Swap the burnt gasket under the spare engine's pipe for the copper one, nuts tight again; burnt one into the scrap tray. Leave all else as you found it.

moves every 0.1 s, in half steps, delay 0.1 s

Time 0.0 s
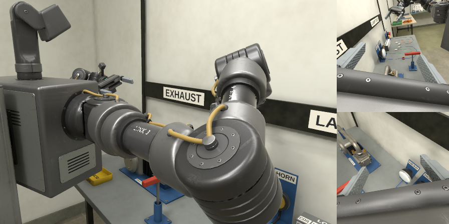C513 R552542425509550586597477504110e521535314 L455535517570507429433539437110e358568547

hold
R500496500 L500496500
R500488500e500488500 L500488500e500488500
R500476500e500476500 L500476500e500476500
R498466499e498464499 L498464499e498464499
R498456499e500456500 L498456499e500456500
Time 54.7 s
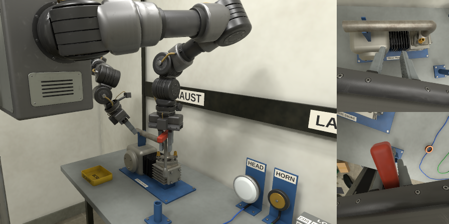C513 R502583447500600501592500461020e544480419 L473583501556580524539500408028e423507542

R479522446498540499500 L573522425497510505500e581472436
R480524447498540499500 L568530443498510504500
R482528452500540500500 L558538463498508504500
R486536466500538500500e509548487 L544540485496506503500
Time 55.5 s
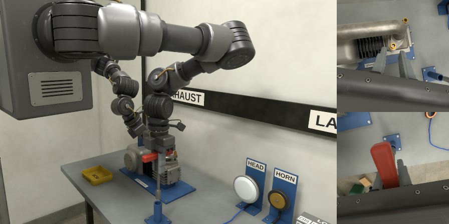C513 R497595434500600500564500423020e546495416 L491594490554582518531500405025e433510532

hold
hold
L499500502
hold
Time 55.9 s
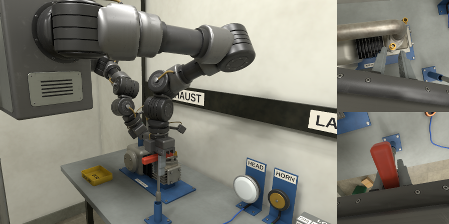C513 R497596434500600500563500422020e547496415 L491595489554582518531500405025e433511532

hold
hold
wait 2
R497498501
hold
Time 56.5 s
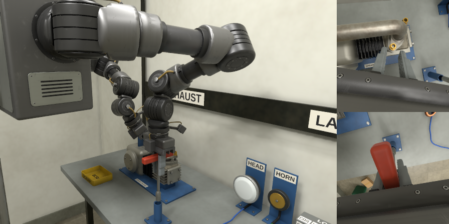C513 R497596434500600500563500422020e547496416 L491595490554582518531500405025e433511532

hold
hold
R498504499 L502502501
R498510499 L506508501500498500500
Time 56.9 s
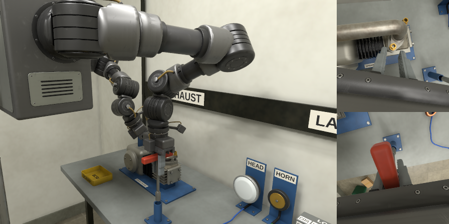C513 R497596434500600500563500422020e546496416 L491595490554582518531500405025e433511532

R498514499 L512516504500496500500
R500516500 L516522504500496500500
R500514500 L520526506500496500500
R501512498 L518526505500496500500
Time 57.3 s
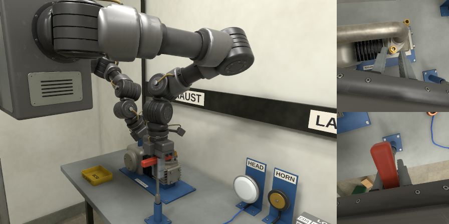C513 R496599434500600500563500422020e546499416 L494599491554582519533500406025e434513530

R500506500 L514520503500496500500
L510512503
hold
R498498499
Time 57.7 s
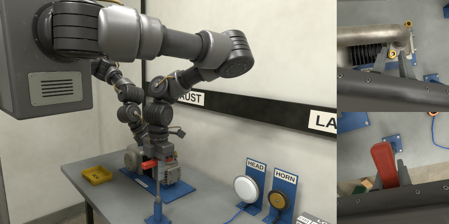C513 R497600434500600500563500422020e546500415 L496602491553582520535500406025e434515529

hold
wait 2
R500510500
R500522500
R500544500
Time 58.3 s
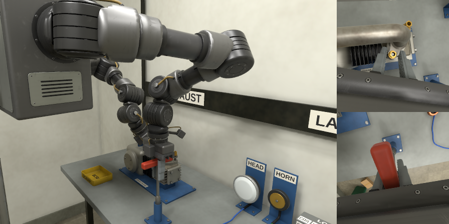C513 R496602434500600500563500423020e546502415 L496602491553582520535500406025e434515529

R500556500
R501560498
R501550498
R500534500e494540486
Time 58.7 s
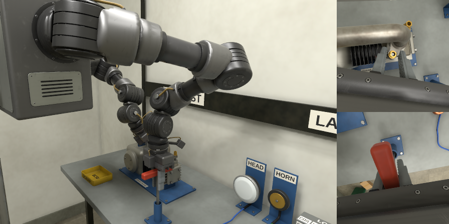C513 R497612434500600500563500422020e545511413 L496602491553582520535500406025e434515529

R498518499e498532483
R500506500
hold
hold
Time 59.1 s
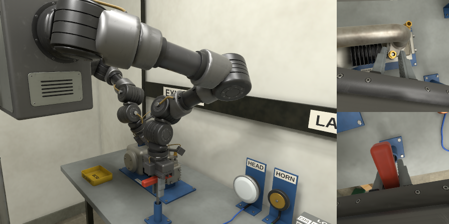C513 R497616434500600500563500422020e545515411 L496602491553582520535500406025e434515529

R500500500500500500530 L500500500500498500475
hold
L500500500500500500500
hold
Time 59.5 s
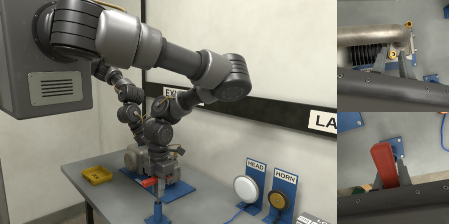C513 R497616434500600500563500422028e545515411 L496602491553582521536500407015e434515529

hold
hold
R497496501
R498484499 L498496499
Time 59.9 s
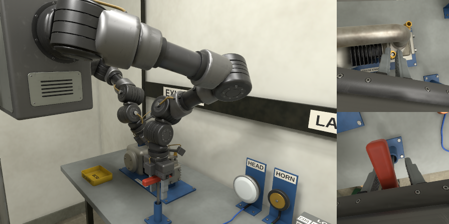C513 R497616434500600500563500422050e545515411 L496602491553582520535500406011e434515529

R499466502 L498490499
R500434500 L496478498
R499406502 L489472499
R502400505501496498500 L471480496
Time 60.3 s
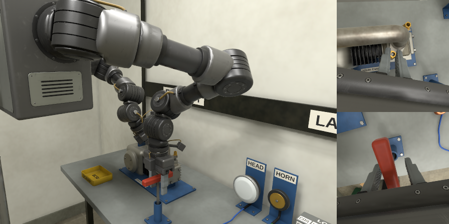C513 R497607434500600500563500422050e547507412 L496599491553582520535500406011e434514530

R506412514503488499497 L451498490500502500500
R513440527506478501500 L435530486
R517468536510470503500e510466481 L430556488500502500500e472542510
R522488543512464502500 L426576486500502500500e466554509
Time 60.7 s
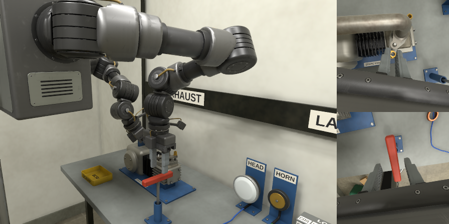C513 R498592437500600503570503429047e548496411 L486601489553582520535500406011e431518532

R525494547512460502497 L428580487500504500500e463552510
R522496548512460502500 L432584487e467548507
R522494548515460501500 L438586488e466548505
R522492548515460501500 L448590491500502500500e459556501
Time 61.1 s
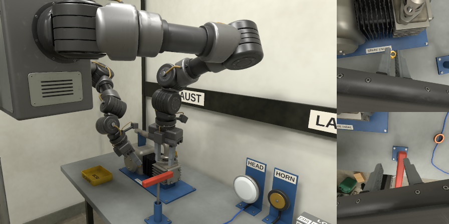C513 R502591446496599511586509450044e550494407 L473616487554582519533500406011e424528533

R523494546515460501496 L456590493500504500500e456560497
R522494548515460501500 L471576494e465552493
R523494546515460501500 L482560495e476542490
R523494546512458502500 L493546496e478538491
